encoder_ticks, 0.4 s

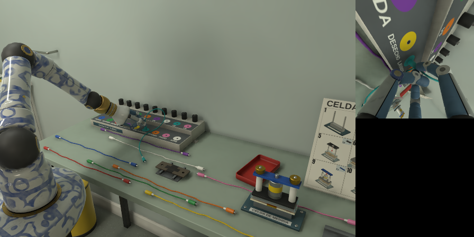R joints -55 51 -41 107 -63 20 130, 628 54 62, 62 -49 -61, 46 -39 79, 12, tips 0 21 117, 9 6 143, -9 7 144. Torso joints 538. Base. Camera -261 -752 626, 75 52 -41, 55 -83 -5
1422,2629,1576,3266,1327,2271,3531,12,0,21,117,9,6,143,-9,7,144,538,0,0,2048

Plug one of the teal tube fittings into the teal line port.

1427,2637,1583,3263,1331,2267,3531,10,0,21,117,-8,-3,132,8,-5,132,537,0,0,2048
